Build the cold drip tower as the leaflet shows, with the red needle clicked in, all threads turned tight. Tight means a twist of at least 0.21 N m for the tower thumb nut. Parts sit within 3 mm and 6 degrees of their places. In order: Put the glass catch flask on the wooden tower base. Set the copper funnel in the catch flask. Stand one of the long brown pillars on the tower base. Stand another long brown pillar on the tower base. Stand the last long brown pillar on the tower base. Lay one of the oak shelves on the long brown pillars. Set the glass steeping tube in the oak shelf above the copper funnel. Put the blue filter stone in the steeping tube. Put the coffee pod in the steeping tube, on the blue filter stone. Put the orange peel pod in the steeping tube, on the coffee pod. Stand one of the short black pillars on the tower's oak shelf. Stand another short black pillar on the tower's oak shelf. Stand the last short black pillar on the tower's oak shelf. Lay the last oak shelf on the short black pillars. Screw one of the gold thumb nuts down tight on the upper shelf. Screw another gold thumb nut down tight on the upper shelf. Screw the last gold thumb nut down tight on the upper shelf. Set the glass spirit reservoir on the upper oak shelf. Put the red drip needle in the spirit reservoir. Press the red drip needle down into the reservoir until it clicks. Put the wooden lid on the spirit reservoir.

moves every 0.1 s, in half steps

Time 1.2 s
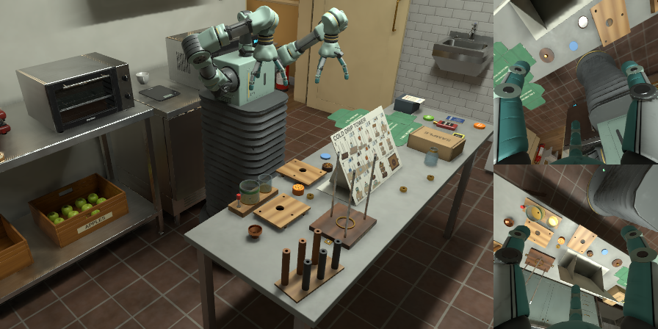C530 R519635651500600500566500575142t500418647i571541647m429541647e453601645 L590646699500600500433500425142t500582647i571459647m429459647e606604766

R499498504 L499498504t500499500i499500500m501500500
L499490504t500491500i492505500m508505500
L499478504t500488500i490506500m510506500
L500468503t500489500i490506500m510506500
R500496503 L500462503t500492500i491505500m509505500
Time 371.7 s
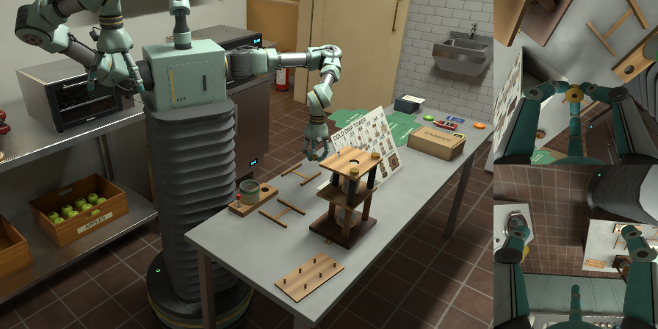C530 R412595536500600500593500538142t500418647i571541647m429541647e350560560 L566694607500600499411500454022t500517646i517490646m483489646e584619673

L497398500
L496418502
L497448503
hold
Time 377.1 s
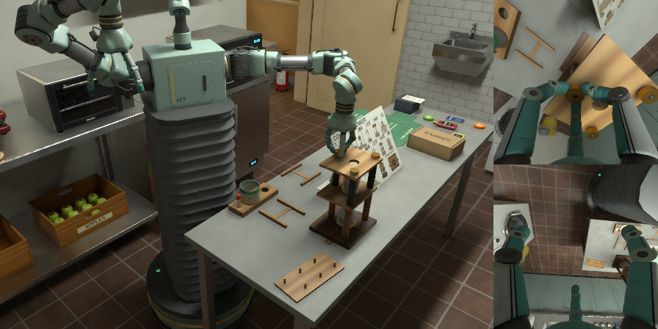C530 R412595536500600500593500538142t500418647i571541647m429541647e350560560 L580671571500600500595500531022t500517646i516489645m482490646e584614641

L498500499500642500500m528516481
L498500499500642500500
L498500499500642500500i474516482
L498498499500642500500
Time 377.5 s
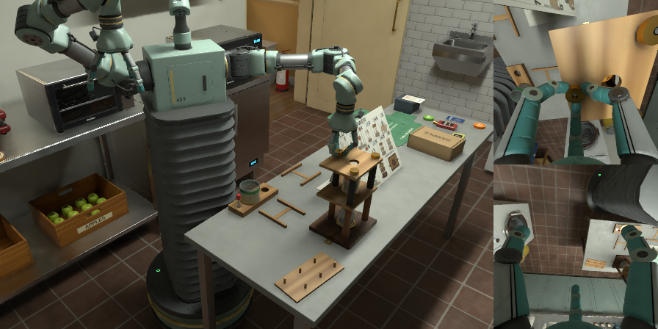C530 R412595536500600500593500538142t500418647i571541647m429541647e350560560 L580671570500600500588500453022t500517646i517489645m482490646e584612641

L497500500500642500500
L496500499500642500500
L496498499500642500500
L496498499500642500500e497482492
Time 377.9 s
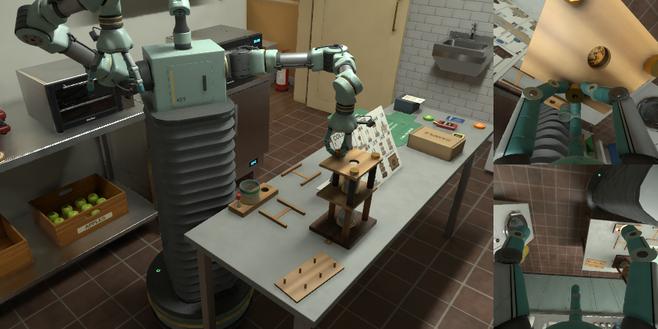C530 R412595536500600500593500538142t500418647i571541647m429541647e350560560 L580671570500600500526501404022t500517646i517489645m482490646e583610640

L494498500500642500500
L494498500500640500500
L494498500500640500500
L495498503500640500500
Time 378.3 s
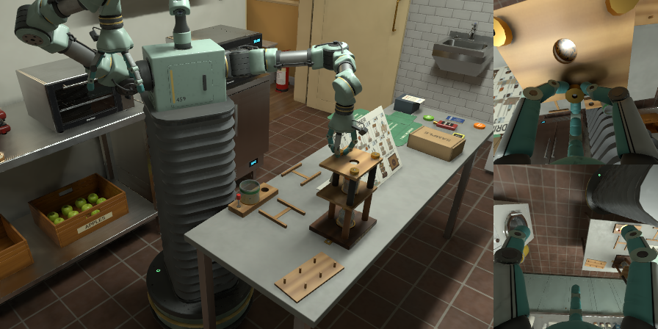C530 R412595536500600500593500538142t500418647i571541647m429541647e350560560 L580671570500600501448501414022t500517646i517489645m482489646e583607640

L495498503500640500500
L495498503499640502500i475517483m528516482
L495498503499640502500
L496498505499640502500
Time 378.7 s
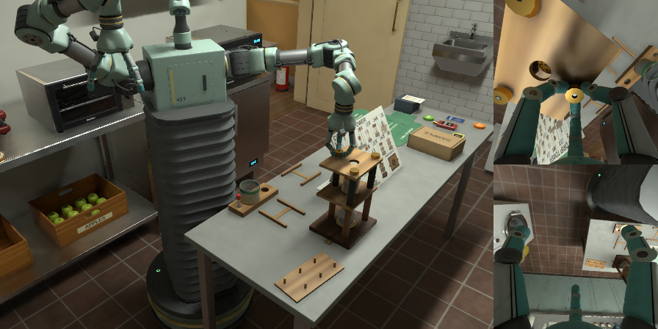C530 R412595536500600500593500538142t500418647i571541647m429541647e350560560 L579671570500600500402500478022t500517646i517490646m482489646e583605640

L496498505500640500500
L496498505498640499500
L497498503498640499500e497486495
L497498503500634500500
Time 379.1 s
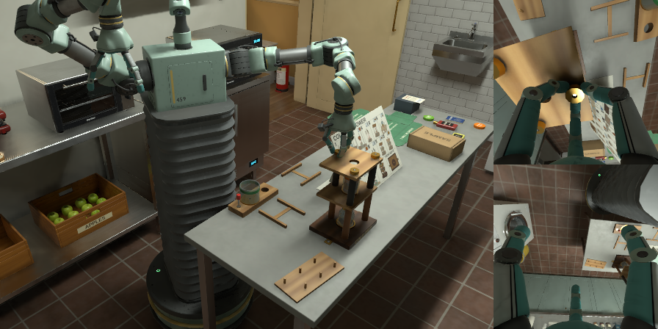C530 R412595536500600500593500538142t500418647i571541647m429541647e350560560 L579671570500600500417500555022t500517646i517490646m482489646e583603641

L497498503500596500500
L497498503500552500500
hold
hold
